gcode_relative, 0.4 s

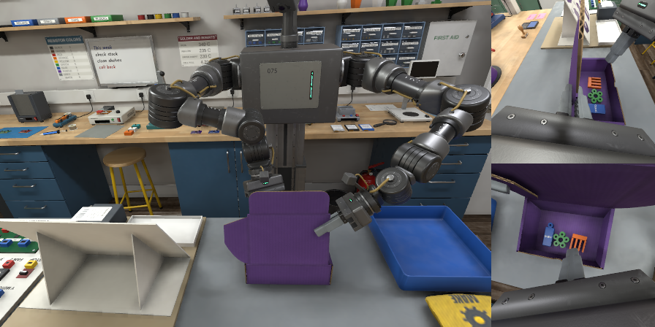R 509 -75 139, 40 19 -90, 40 -92 -2, 0. L 601 52 175, 13 -82 -55, -96 4 -28, 7. Base. Camera 1164 -74 673, -88 -9 -47, -7 100 -5

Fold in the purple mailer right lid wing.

T1 G91 G1 X12.1 Y-88.7 Z8.7 A4.1 B-8.3 C1.6 S0.0
T2 G91 G1 X0.0 Y0.0 Z0.0 A0.0 B0.0 C0.0 S0.0
